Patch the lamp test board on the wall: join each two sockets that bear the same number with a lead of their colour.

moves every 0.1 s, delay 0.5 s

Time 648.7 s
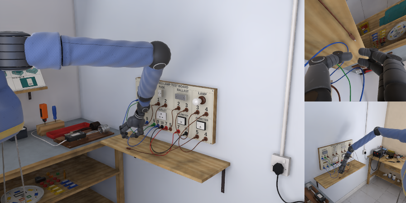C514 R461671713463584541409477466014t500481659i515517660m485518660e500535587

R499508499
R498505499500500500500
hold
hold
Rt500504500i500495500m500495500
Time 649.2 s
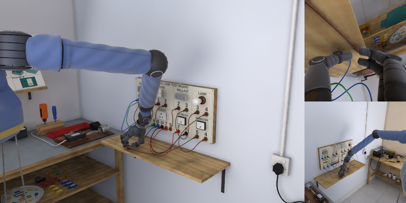C514 R461687713463584540410477464014t500481659i515517660m485518660e497545591

hold
R499501499t500504500m500495500
Rt500504500i500495500m500495500e498502504
Rm500495500
Rt500504500m500495500
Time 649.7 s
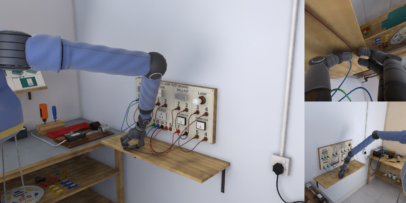C514 R462690713463584540409477464014t500481659i515517660m485518660e497546591

Rt500501498i500498499m500499499
Rt500505496i500494497m500497497
Rt500509493i500490495m500494495
Rt500510494i500489495m500493496
Rt500510494i500487495
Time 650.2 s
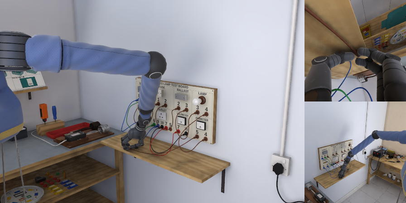C514 R461690713463584540409477464003t500487659i515515660m485510660e497546592

Rt500510494m500496499
R498497499i500486494
R498492499t500510494i500485494
R498484499t500510495i500486494
R499476499t500506497i500489496m500501501
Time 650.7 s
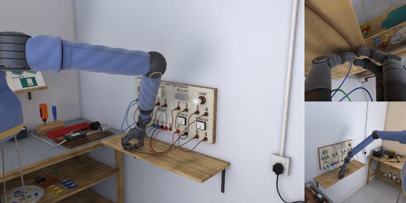C514 R462690713463584540409477464000t500489657i515516659m485504656e497546592

R499478499t500504498i500491496m500502502
R499488499m500502501
Rt500505497
Rt500506497i500491496m500499500
hold
